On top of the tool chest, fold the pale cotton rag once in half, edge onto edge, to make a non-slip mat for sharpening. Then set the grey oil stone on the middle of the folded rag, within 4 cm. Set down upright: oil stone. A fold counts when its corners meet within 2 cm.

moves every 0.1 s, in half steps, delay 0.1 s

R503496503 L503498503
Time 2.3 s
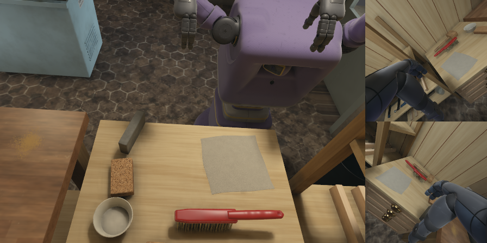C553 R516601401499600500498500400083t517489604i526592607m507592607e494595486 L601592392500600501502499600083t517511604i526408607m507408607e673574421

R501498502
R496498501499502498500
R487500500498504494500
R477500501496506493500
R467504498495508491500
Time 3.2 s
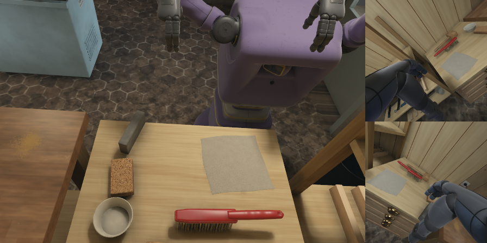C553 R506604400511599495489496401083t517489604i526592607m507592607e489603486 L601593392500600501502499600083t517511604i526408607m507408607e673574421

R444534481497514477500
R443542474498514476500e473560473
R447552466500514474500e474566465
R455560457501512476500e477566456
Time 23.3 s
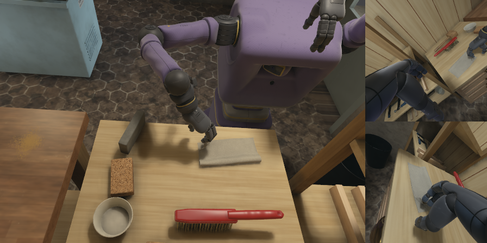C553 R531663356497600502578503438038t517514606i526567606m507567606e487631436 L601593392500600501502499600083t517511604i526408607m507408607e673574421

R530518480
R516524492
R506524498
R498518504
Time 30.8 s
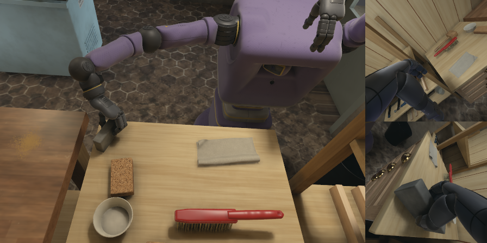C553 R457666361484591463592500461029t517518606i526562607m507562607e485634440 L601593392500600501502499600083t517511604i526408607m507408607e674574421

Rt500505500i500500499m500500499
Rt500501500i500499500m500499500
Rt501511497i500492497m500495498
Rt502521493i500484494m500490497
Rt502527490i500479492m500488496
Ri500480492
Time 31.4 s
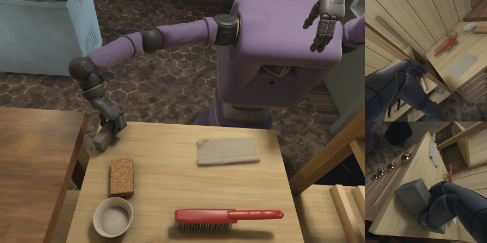C553 R457666361484591463592500461022t517522605i526559606m507559606e485634440 L601593392500600501502499600083t517511604i526408607m507408607e674574421

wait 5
R504494505
hold
hold
hold
R504488502497498500500
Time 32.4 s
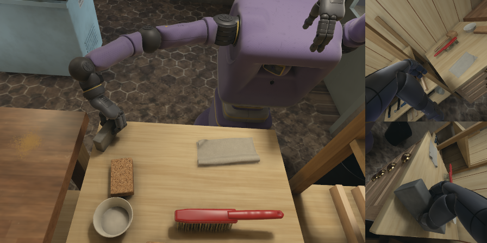C553 R456666361484592463592500460022t517522606i526559606m507559606e485634440 L601593392500600501502499600083t517511604i526408607m507408607e674574421

R504478502
R507466502
R513458503
R518452503
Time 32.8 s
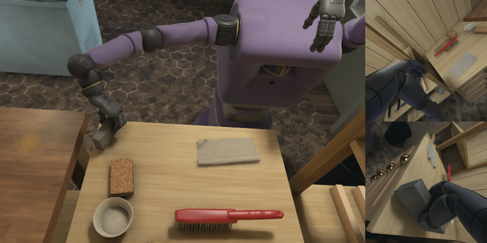C553 R457662361484591462592500461022t517522606i526559606m507559606e485633440 L601593392500600501502499600083t517511604i526408607m507408607e674574421

R520454502
R514470501
hold
hold
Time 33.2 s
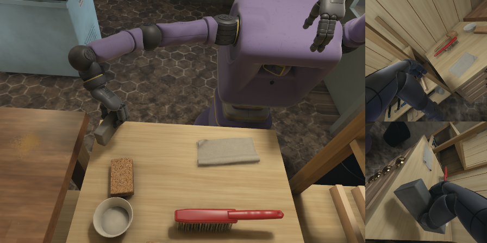C553 R460656360484591462592500461022t517522606i526559606m507559606e485631440 L601592392500600501502499600083t517511604i526408607m507408607e674574421

hold
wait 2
R527490501500508500500
R551488500500516500500
R571486499498522501500
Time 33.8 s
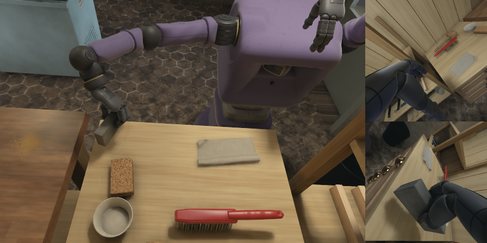C553 R461656360484591463591500459022t517522606i526559606m507559606e484632442 L601593392500600501502499600083t517511604i526408607m507408607e674574421

R583486497498528501500
R596486494500532500500
R602486492499534498500
R608486490499534498500
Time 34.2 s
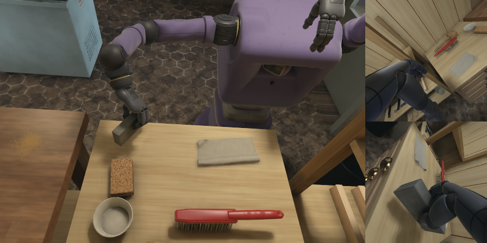C553 R478654359476591467581501442022t517522606i526559606m507559606e481634452 L601592392500600501502499600083t517511604i526408607m507408607e674574421

R608488490500536500500e501490489
R608488490499536498500e505486475
R608488490499536498500e510486461
R606492488499536498500e517484445
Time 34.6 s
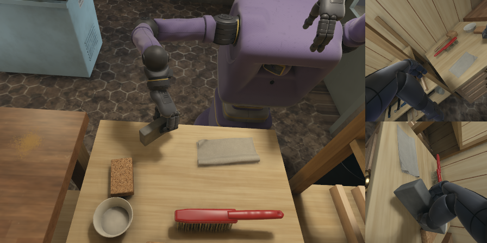C553 R501653356468591474563500422022t517522606i526559606m507559606e481632451 L601593392500600501502499600083t517511604i526408607m507408607e674574421

R606494488497536500500e524480434
R605496489500536500500e532478422
R602500489500536500500e541478415
R597502486499534498500e549480414
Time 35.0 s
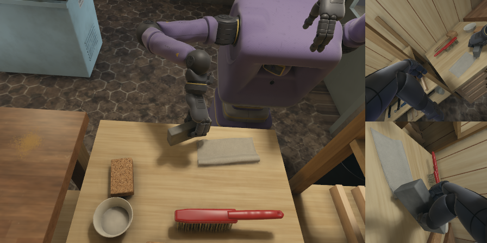C553 R523653353462591483541500409022t517522606i526559606m507559606e486628438 L601593392500600501502499600083t517511604i526408607m507408607e673574421

R594504488499532498500e554476420
R585508490499528498500
R573510492497524500500
R562520493500516500500
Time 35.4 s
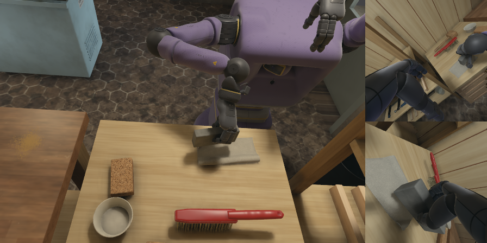C553 R543655350460591492518500402022t517522606i526559606m507559606e497624421 L601592392500600501502499600083t517511604i526408607m507408607e674573421

R552520494
R537518498
R524514501
R514506501
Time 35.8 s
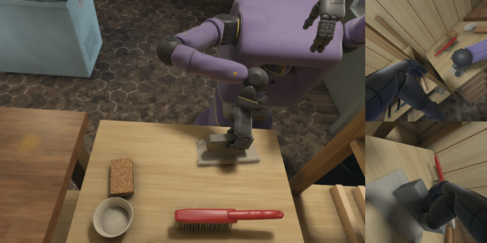C553 R554661348459591496511500401022t517522606i526559606m507559606e505624412 L601593392500600501502499600083t517511604i526408607m507408607e673574421

hold
R504494502
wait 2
R500496503
R498500501
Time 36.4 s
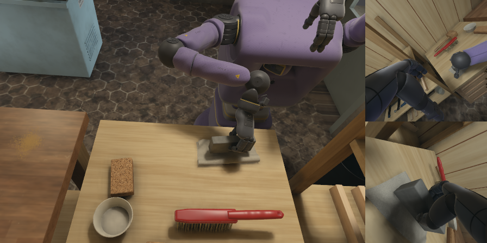C553 R556663348460591496511500401022t517522606i526559606m507559606e506625411 L601593392500600501502499600083t517511604i526408607m507408607e673574421

R497502503
R497502503
R498502501
R501502502
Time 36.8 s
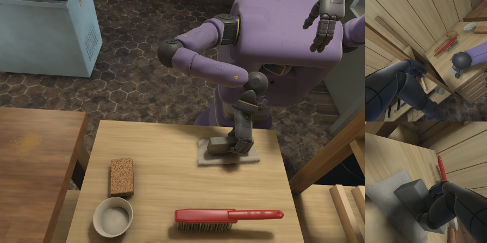C553 R555664348460591496511500401022t517522606i526559606m507559606e505626411 L601593392500600501502499600083t517511604i526408607m507408607e673574421

R501502502
R503502503
R503502503
R503504503
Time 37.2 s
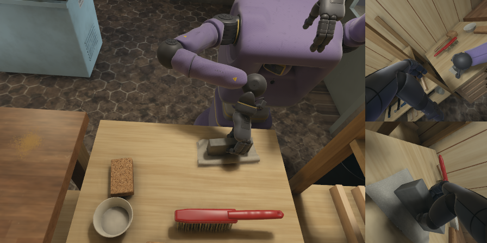C553 R554665348460591495511500401022t517522606i526559606m507559606e505627412 L601593392500600501502499600083t517511604i526408607m507408607e674574421

R503494503
hold
hold
hold
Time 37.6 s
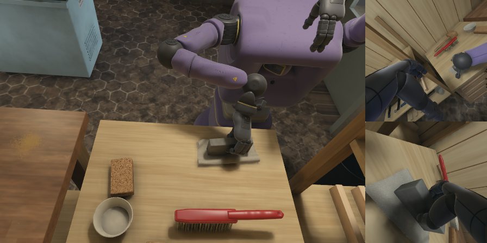C553 R555665348460591496511500401022t517522606i526559606m507559606e505627411 L601593392500600501502499600083t517511604i526408607m507408607e673574421

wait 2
R501498502t501517495i500488496m500493498
Rt500503500i500498500m500499500
Rt500498500i500502500m500502500
Rt500497500i500504500m500504500
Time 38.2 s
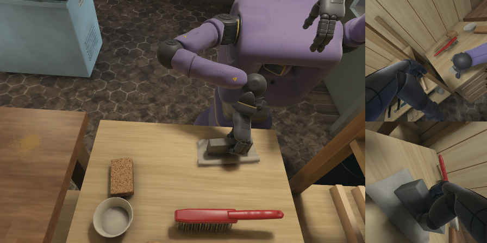C553 R554665348460591495511500401023t517521606i526560606m507560606e505627412 L601593392500600501502499600083t517511604i526408607m507408607e673574421

Rt500492500i500508500m500508500
Rt500483499i500514500m500514500
Rt500487500i500511500m500511500
Rt500493500
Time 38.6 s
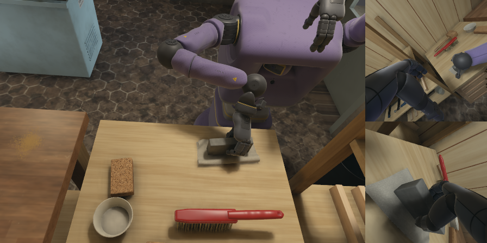C553 R554666348460591496511500401041t517512606i526569607m507569607e505627412 L601593392500600501502499600083t517511604i526408607m507408607e673574421

hold
hold
R503490503
R503474503
R501452502
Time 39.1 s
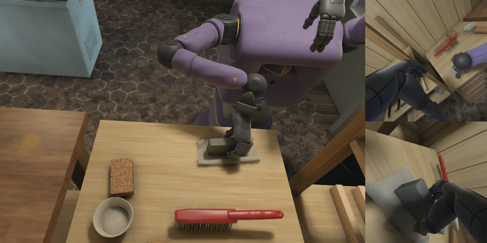C553 R554665348460591496511500401054t517505606i526575606m507575606e505627412 L601593392500600501502499600083t517511604i526408607m507408607e673574421

R501432502
R500418510500500497500
R494412528503500485500
R484416547504500473500e468476539
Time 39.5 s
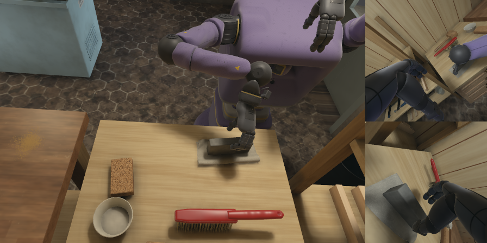C553 R554652348461592495511500401054t517505606i526575606m507575606e505622412 L601593392500600501502499600083t517511604i526408607m507408607e673574421

R477424563503500469500
R476438569502502470500
R480458560503500475500
R486476543503500482500
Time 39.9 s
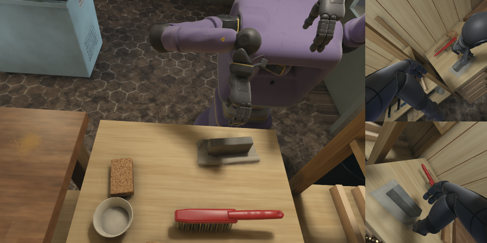C553 R550636361481598497510499401054t517505606i526575606m507575606e497619423 L601593392500600501502499600083t517511604i526408607m507408607e673574421

R494488521502500490500
hold
hold
hold
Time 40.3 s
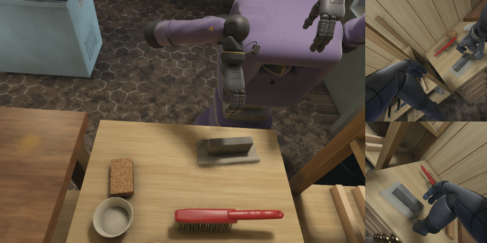C553 R548633366490600499511500401054t517505606i526575606m507575606e493620428 L601593392500600501502499600083t517511604i526408607m507408607e673574421

hold
hold
R501498502
hold
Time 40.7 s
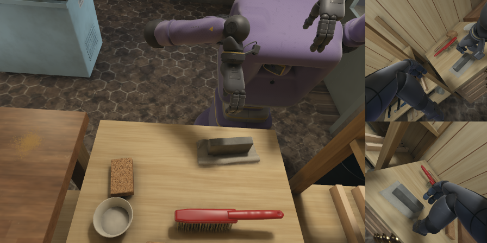C553 R548633366490599499511500401054t517505606i526575606m507575606e493620428 L601593392500600501502499600083t517511604i526408607m507408607e673574421

R501498502
hold
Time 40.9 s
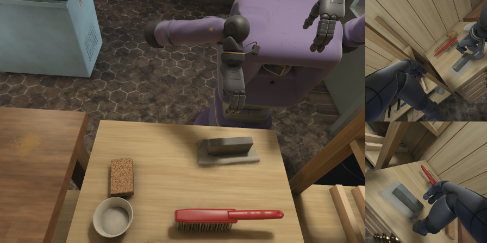C553 R548634366490599499511500401054t517505606i526575606m507575606e493620428 L601593392500600501502499600083t517511604i526408607m507408607e673574421

hold
hold
hold
hold
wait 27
done
